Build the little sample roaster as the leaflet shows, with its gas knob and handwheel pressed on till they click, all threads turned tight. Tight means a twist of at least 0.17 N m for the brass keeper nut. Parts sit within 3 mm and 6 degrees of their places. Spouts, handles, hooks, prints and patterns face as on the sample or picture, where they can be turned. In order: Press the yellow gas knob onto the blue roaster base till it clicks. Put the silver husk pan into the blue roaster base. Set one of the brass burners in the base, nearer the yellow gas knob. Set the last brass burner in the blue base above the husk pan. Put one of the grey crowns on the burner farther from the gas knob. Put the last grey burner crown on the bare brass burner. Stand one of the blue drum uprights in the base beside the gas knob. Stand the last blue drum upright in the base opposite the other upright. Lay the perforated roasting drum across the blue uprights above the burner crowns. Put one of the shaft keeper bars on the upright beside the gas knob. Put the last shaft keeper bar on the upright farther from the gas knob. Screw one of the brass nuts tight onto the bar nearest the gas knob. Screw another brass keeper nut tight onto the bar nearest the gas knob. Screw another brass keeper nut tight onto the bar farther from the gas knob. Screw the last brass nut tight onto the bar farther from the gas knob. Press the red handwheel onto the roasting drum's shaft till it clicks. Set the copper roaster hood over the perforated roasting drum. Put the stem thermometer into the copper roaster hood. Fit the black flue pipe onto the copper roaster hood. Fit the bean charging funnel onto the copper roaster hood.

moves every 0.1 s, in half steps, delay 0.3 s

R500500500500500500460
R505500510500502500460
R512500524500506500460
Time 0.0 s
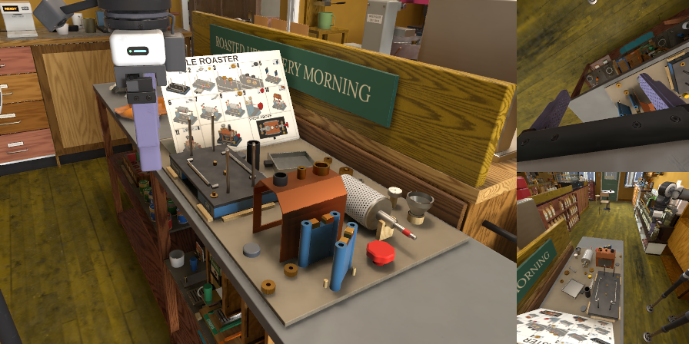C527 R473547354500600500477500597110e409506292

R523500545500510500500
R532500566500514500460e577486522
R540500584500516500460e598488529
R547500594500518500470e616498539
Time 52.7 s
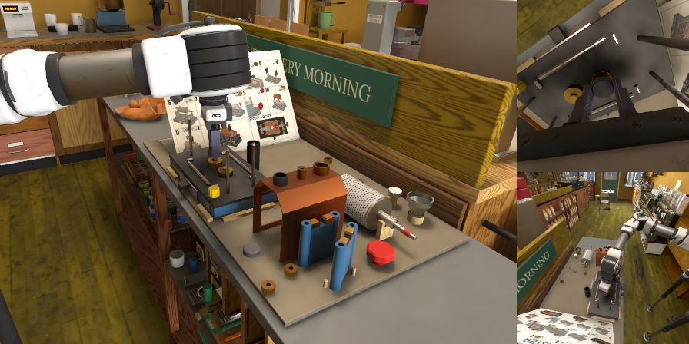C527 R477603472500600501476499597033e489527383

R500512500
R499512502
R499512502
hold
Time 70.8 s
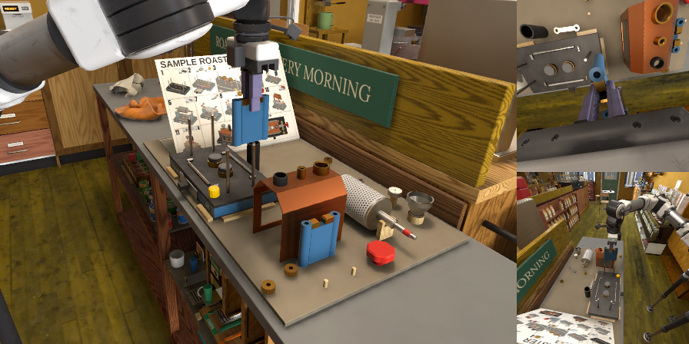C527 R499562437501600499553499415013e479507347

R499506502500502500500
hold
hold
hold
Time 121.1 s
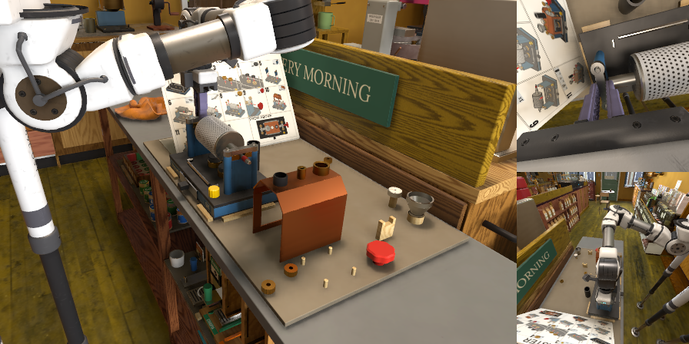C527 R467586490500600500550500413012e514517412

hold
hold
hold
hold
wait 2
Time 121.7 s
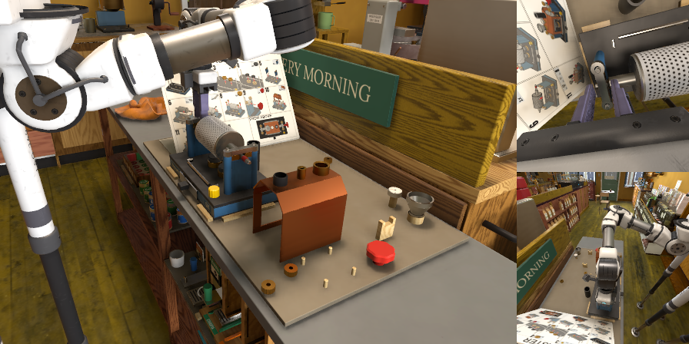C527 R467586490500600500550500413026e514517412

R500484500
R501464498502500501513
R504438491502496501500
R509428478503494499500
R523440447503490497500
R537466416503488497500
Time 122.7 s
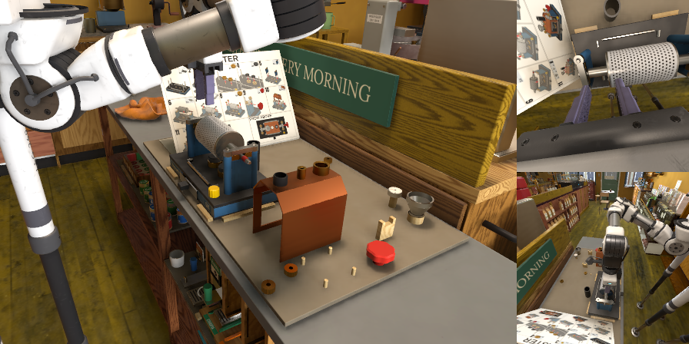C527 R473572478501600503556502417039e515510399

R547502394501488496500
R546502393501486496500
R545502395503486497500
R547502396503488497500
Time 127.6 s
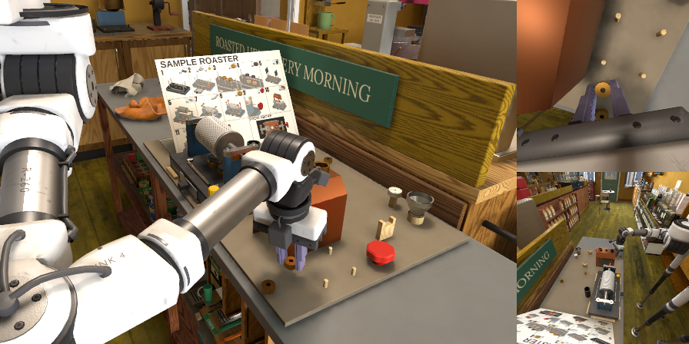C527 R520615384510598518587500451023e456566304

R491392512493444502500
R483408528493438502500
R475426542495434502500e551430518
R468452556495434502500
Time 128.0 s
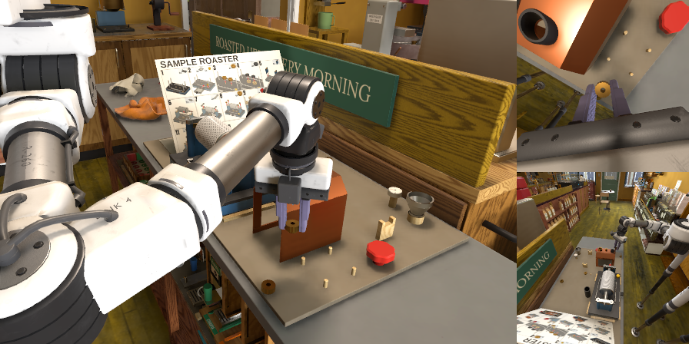C527 R519593384506599516598498479023e463554303

R461472567497434503500
R458490576499432504500
R456496582499432504500
R453500583499434504500e572480553
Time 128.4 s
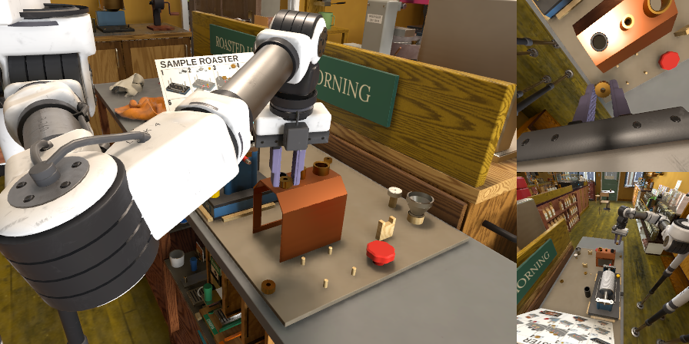C527 R515577391498599512597499523023e473541307

R451500582500434504500
R451500582502434505500
R453498583504434506500
R453500583506434507500
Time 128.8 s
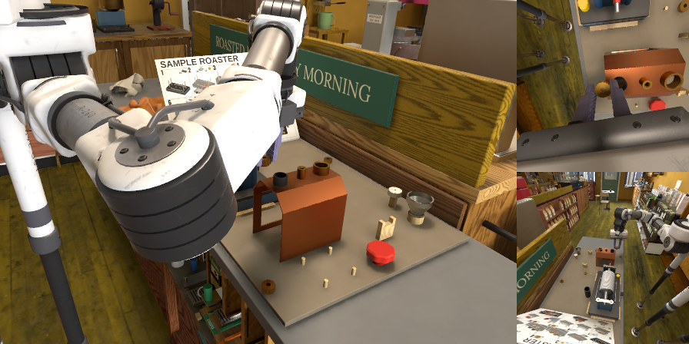C527 R506576407491599508576502565023e488538317

R454502581505434508500e560478583
R458504576505438508500e552472582
R463508567504448506500e544484579
R474516546503464503500
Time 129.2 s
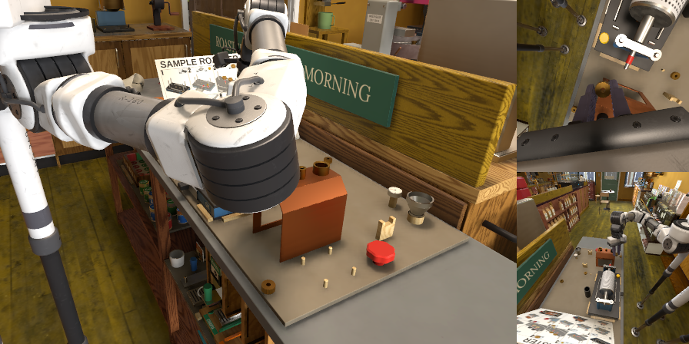C527 R497575421486599504544502590023e502537332

R486522525501480503500
R495516509502492501500
hold
hold
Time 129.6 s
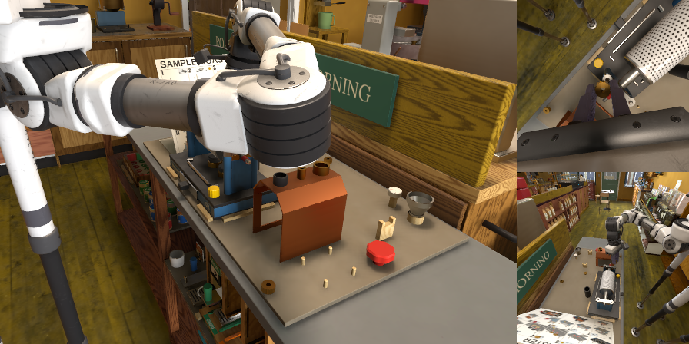C527 R488577436480598500503501600023e512534347

hold
R503502499
R503506499499502502500
R501510498
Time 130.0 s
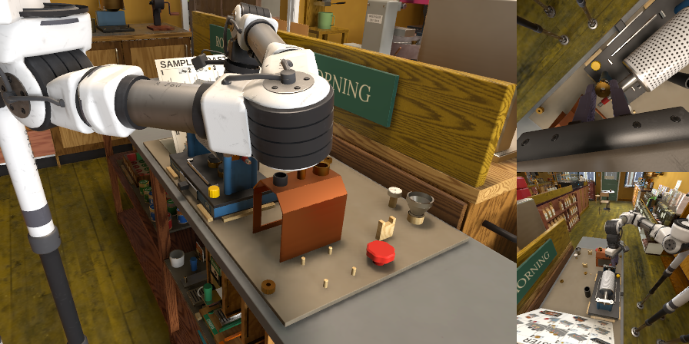C527 R488579437479598500499500600023e512536349

R500510500
R500512500
R500512500
R500512500
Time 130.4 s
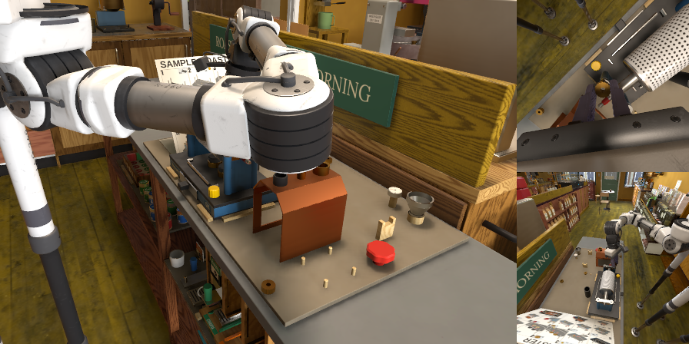C527 R488580437478598500500501600023e512537348

R500512500
hold
R500500500
hold
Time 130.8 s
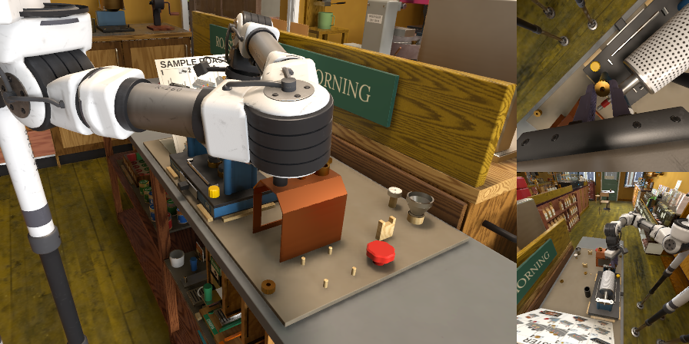C527 R488583437478598500500500600022e512538348

hold
hold
hold
hold
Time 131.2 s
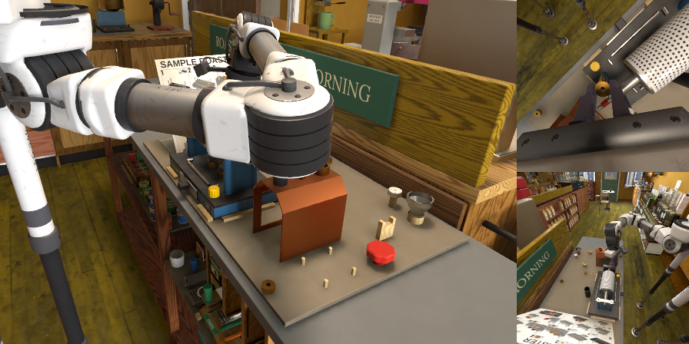C527 R488583437478598500500500600022e512538348

R499500497500516500500
R499502497500534500500
R501502498498550499500
R501502498498556499500
R501502498500564500500
R499502497500564500514
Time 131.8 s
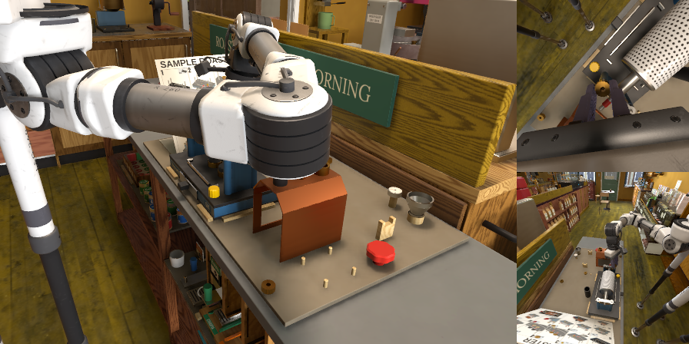C527 R488583437479598502511500599022e511538347

R499502497500542500500
hold
hold
hold
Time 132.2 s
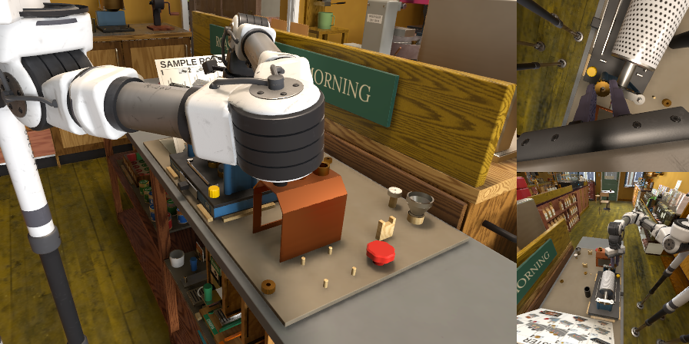C527 R488583437481598510545500589022e508535341

hold
R500500500501494498500
R500500500503462493500
R500500500508426486500
R501500503509404482500
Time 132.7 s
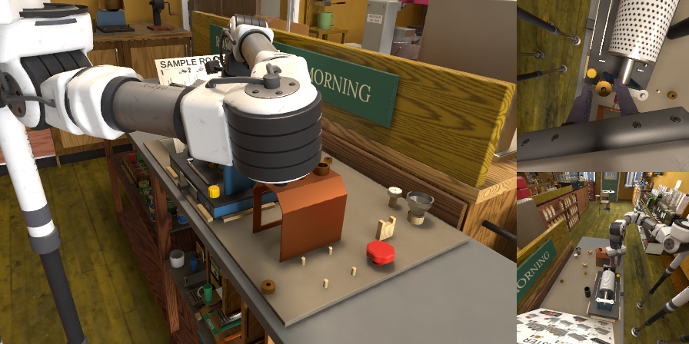C527 R488583437482598512556500583036e508535340

R502500501509398482500
R500500500506398483500
R500502500506398483500
R500500500504398484500
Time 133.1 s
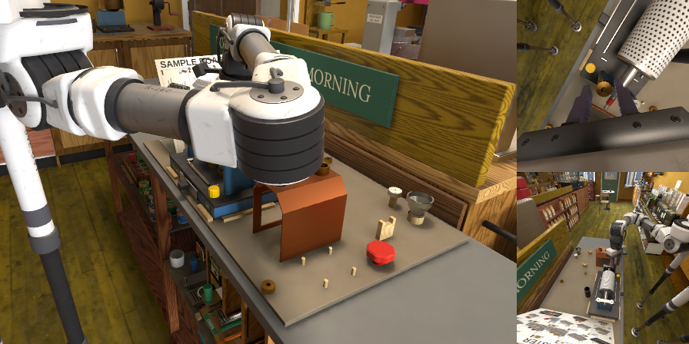C527 R488583437486599509517493598036e509537342

R500500500501398485500
R500500500501396487500
R500502500498396489500
R500500500498396489500
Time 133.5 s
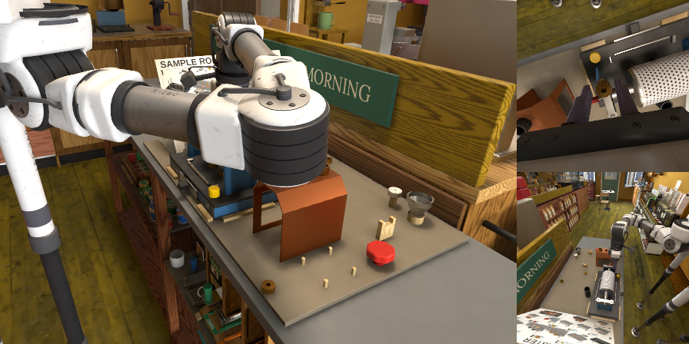C527 R488583437492599506449491585036e511539346

R500500500497404490484e505470510
R500500500498436495500
Re500474500
hold
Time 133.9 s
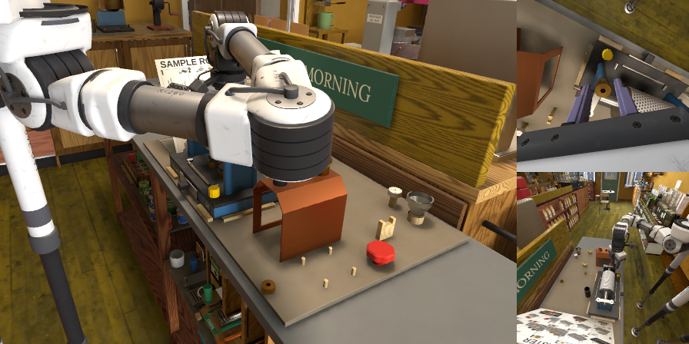C527 R488583437498600501405498530036e513540350

hold
hold
hold
R498500499500500500495
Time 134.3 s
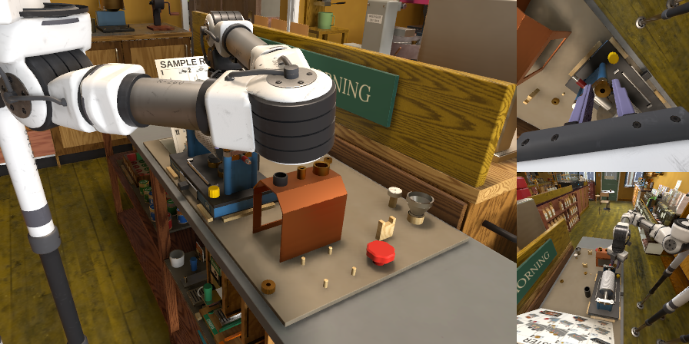C527 R488583437500600500400500503024e513535351

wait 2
R498500499500548500500
R498500499500596500500
R498500499500622500500
R500500500500624500500
R500500500500624500500
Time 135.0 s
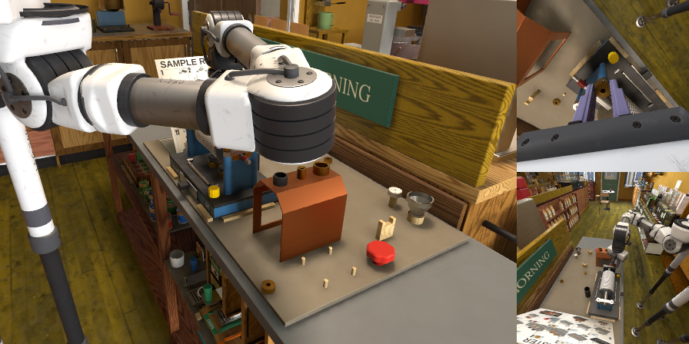C527 R488583437500600500401500512023e513534351

R500500500500624500500
R500500500500624500500
R500500500500626500500
R500500500500626500500e495474496
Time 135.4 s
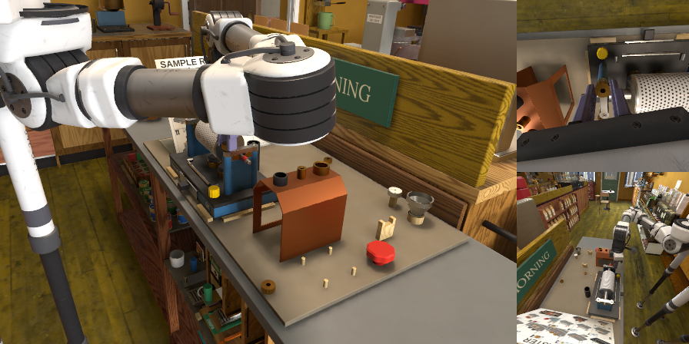C527 R488583437500600500435500576023e512529350

R501500498501624498500
R501500498501624498500
R501500498500624500500
R499500497500624500500
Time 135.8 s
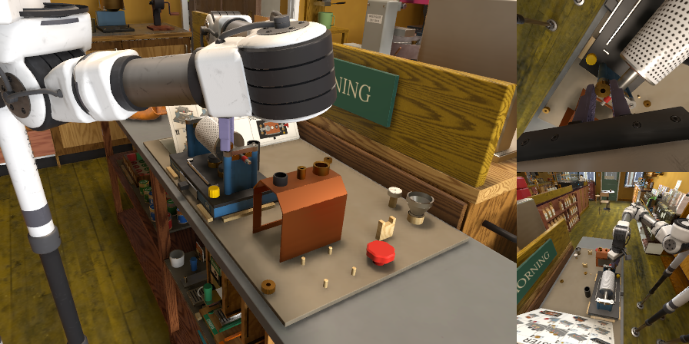C527 R488583437500600500515500599023e511523350

R499500497500624500500
R498500499500624500500
R498500499500626500500e490466503
R498500499500626500500e496484500
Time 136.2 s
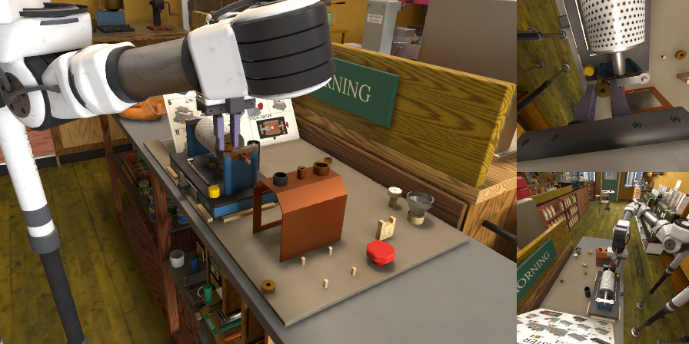C527 R488583437500600500590500544023e510516350

R500500500500624500500e501502498
R500500500500624500500
R500500500500624500500e501500498
R500500500501624498500e503506499
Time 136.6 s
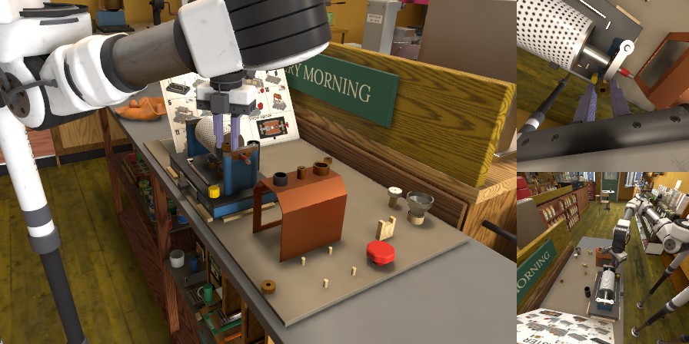C527 R488583437500600500595500470022e508510350

R500500500501624498500
R500500500502626501500e499502497
R500500500502626501500e500504496
R500500500502624501500
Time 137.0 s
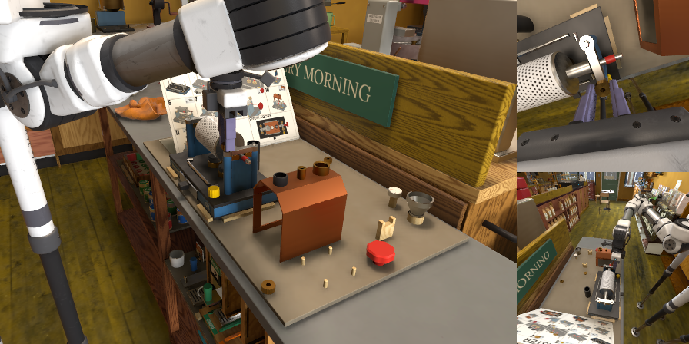C527 R488583437500600499530499405022e508510350

R500500500500616500512e490472503
R500500500500578500500
hold
hold
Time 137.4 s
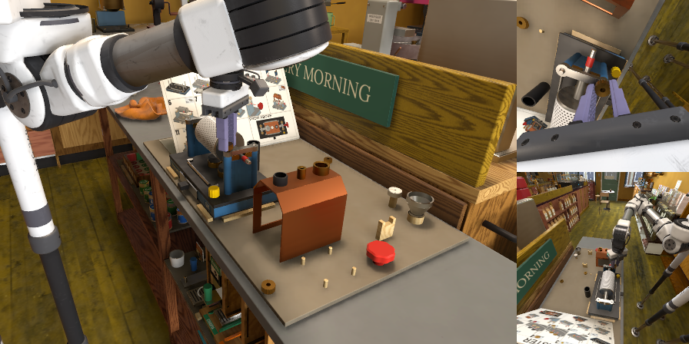C527 R488583437500600500457500410022e508509350

hold
hold
R500500500500492500500
R500500500500452500500
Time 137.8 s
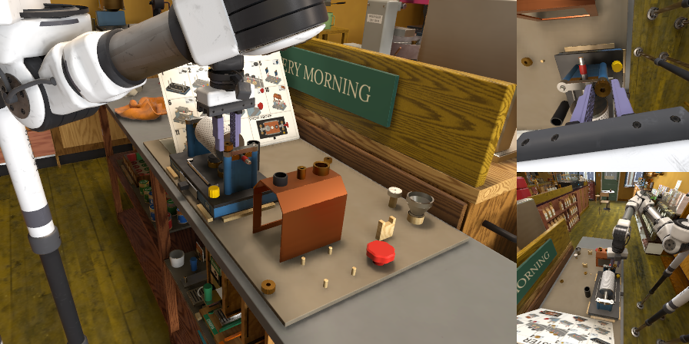C527 R488584437500600500422500438028e507506350

R500500500500406500500
R500500500500378500500
R500500500500374500500
R500500500500374500500e513542499
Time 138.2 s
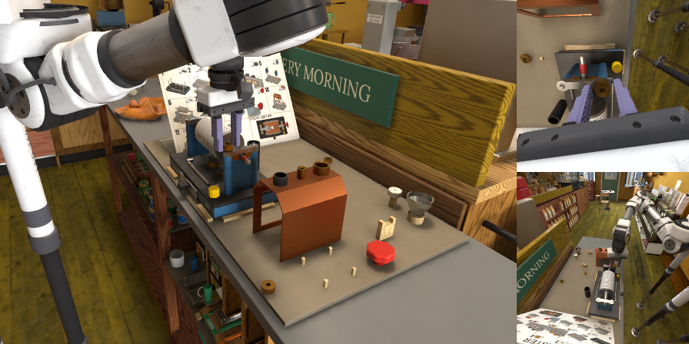C527 R488583437500600500430500429034e507507350

R500500500500372500500
R500500500501372498500
R500500500501372498500
R498500499500374500500
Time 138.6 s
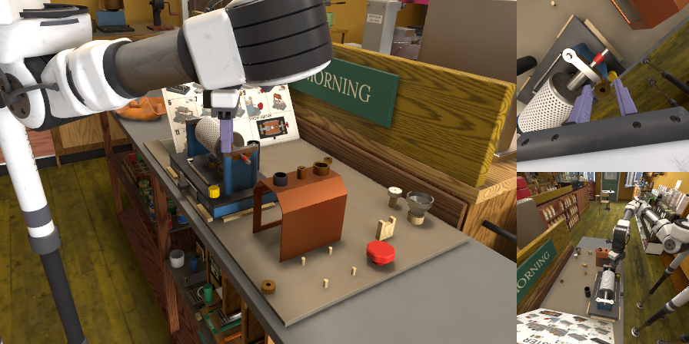C527 R488583437500600500507500400034e509515350

R500500500498374499500e509536505
R500500500498372499500
R500500500500372500500
R501500498500372500500
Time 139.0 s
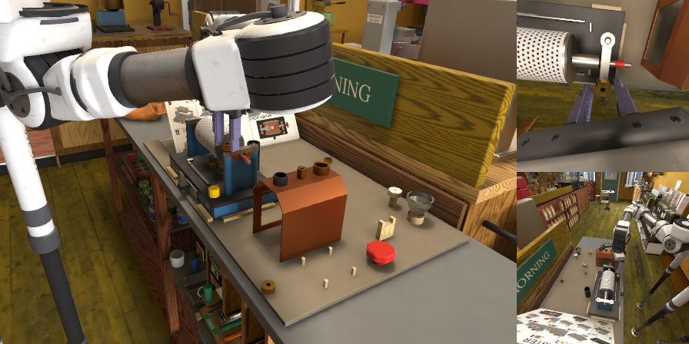C527 R488583437500600500581500442034e511522349

R501502498500374500500
R500502500498374499500
R499500502500374500500
R500500500500372500500e503532503
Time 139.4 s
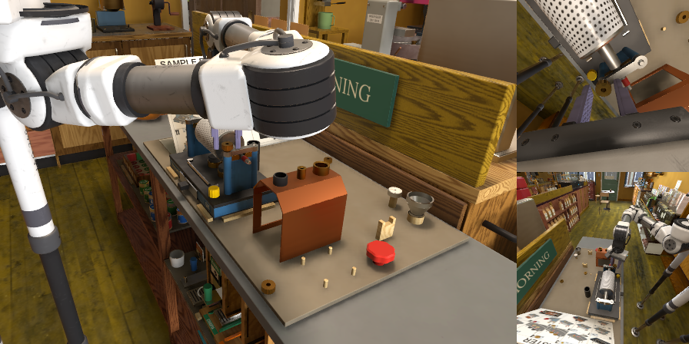C527 R488583437500600500597500525034e512528350

R501500498500372500500
R500500500498372499500
R500500500498372499500
R500500500498372499500e500488500
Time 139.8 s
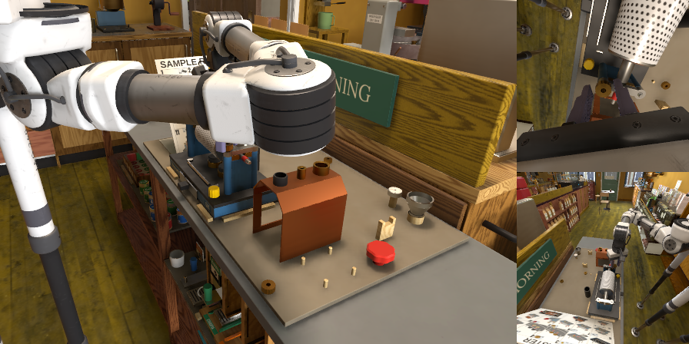C527 R488583437501600500543499590034e513533350

R500500500500374500500
R500500500500374500500
R500500500499374502500
R500500500498372499500
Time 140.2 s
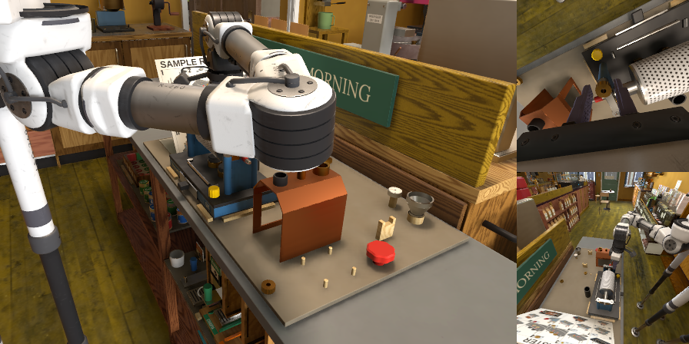C527 R488584437501600500457500590034e513536351

R500500500498380499485
R499500502500420500500
hold
R500500500
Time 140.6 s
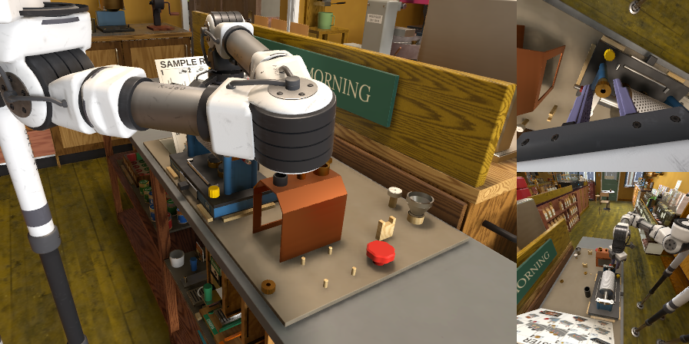C527 R488583437500600500403500526034e513538351

hold
hold
R498500499500500500495
hold
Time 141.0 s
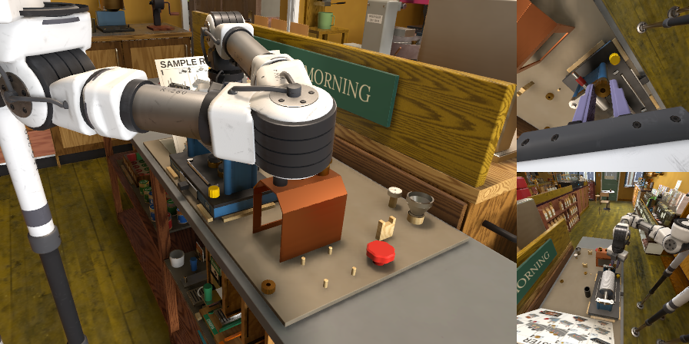C527 R488583437500600500400500491023e514540351

hold
R498500499500548500500
R498500499500598500500
R498500499500626500500
R498500499500628500500
R498500499500628500500
R498500499500628500500
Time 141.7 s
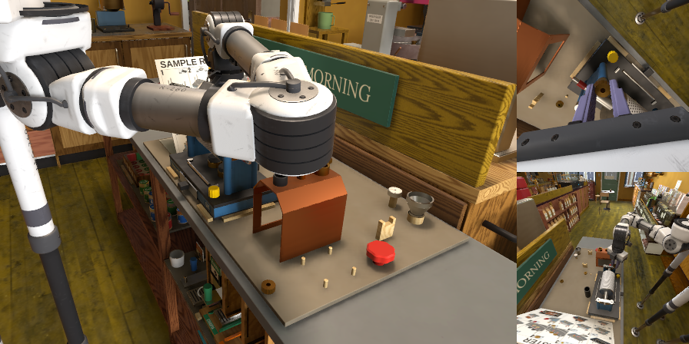C527 R488583437500600500402500521023e513538351

R500500500500626500500
R500500500500626500500
R500500500500628500500e497478497
R501500498500628500500
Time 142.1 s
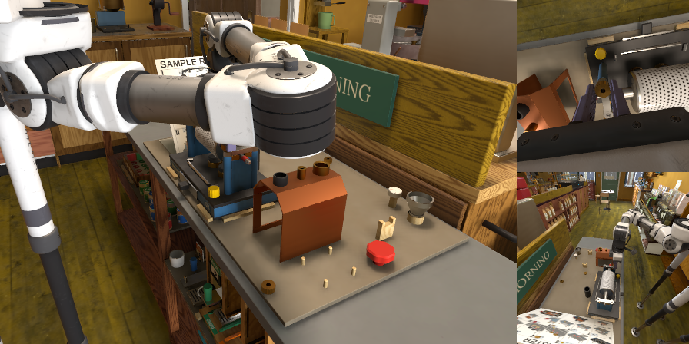C527 R488584437500600500444500583022e513533351

R501500498501628498500
R501500498501626498500
R501500498501626498500
R499500497500628500500
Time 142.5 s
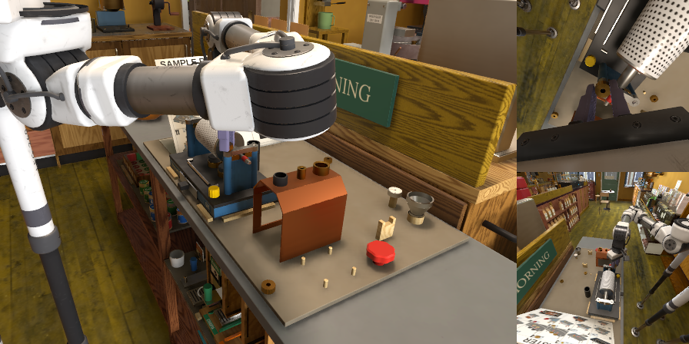C527 R488584437500600499528500596022e512528350

R499500497500628500500e493472497
R499500497501628498500
R499500497501626498500
R499500497500626500500
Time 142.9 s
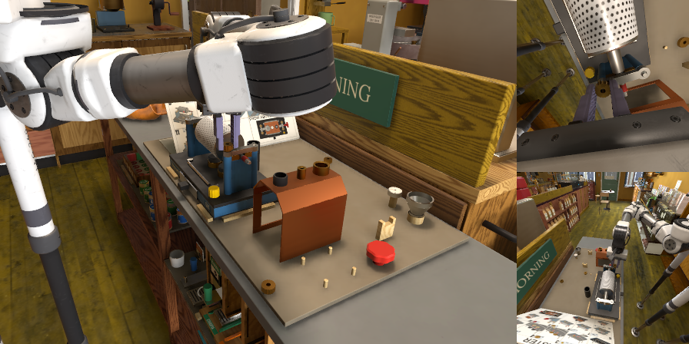C527 R488584437500600500592500540022e511521350

R499500497500626500500
R499500497500628500500e489464502
R497500497500628500500e496486500
R496500499500628500500e502504501
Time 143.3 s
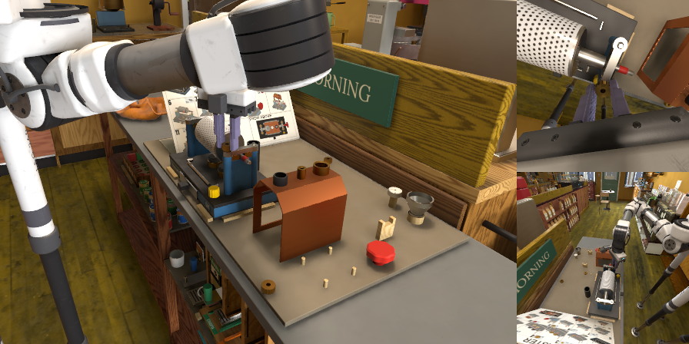C527 R488584437500600500589500455022e509514350

R496500499500626500500
R496500499502626501500e498498499
R498500499502626501500e499502497
R498500499502620501512e498498499
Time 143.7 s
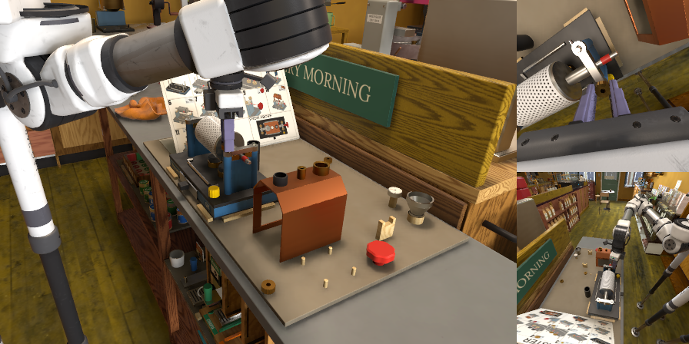C527 R488584437501600500512500401022e508510350

R498500499500578500500
R497500501500534500500
hold
R500500500502492501500
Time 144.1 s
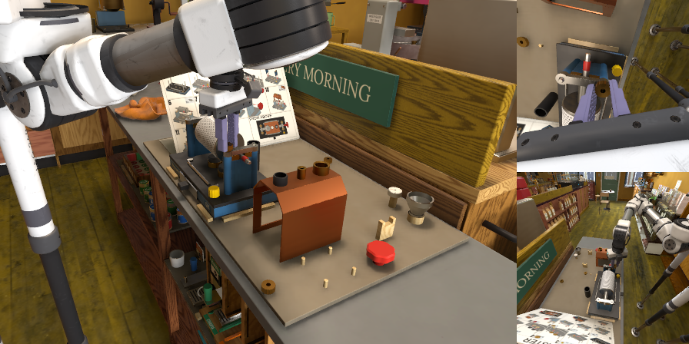C527 R488584437501600500440500420022e508509350

R500500500500450500500
R500500500500404500500
R500500500500378500500e511544498
R500500500500374500500
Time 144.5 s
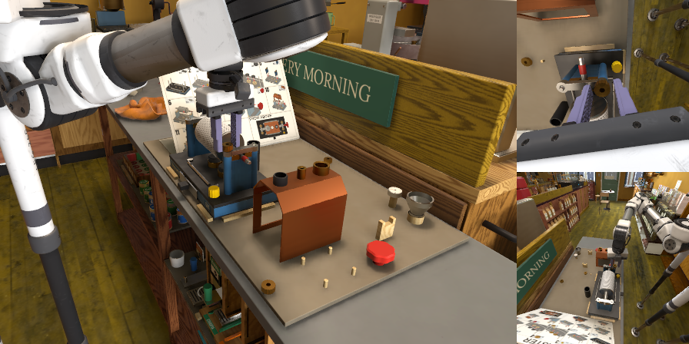C527 R488584437500600500423500436034e507508350

R501500498500374500500
R500500500498372499500
R500500500498372499500
R500500500500372500500
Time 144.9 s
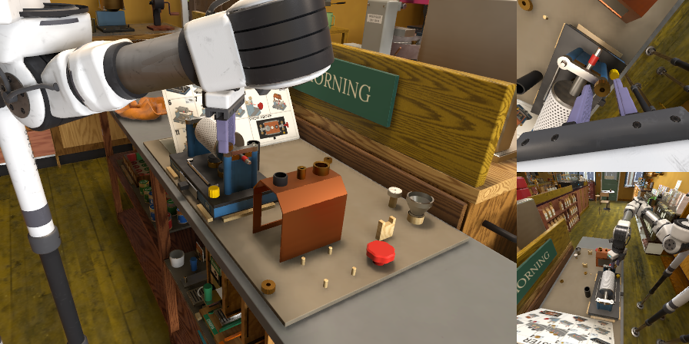C527 R488584437500600500475500403034e509515349

R500500500500374500500e507536498
R500500500500374500500
R500500500498372499500
R500500500500372500500
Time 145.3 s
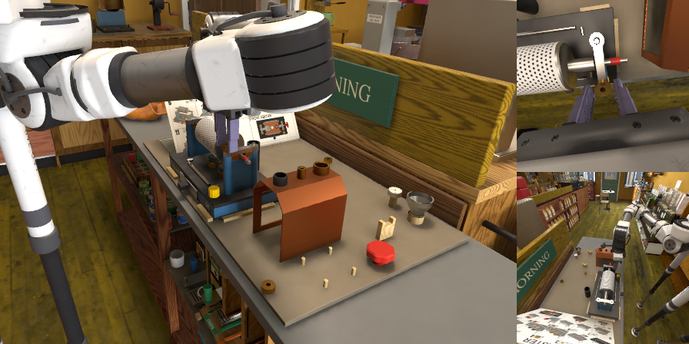C527 R488584437500600500567500426034e511521349

R500500500500372500500
R500500500500374500500e504532506
R500500500498374499500
R500502500498372499500
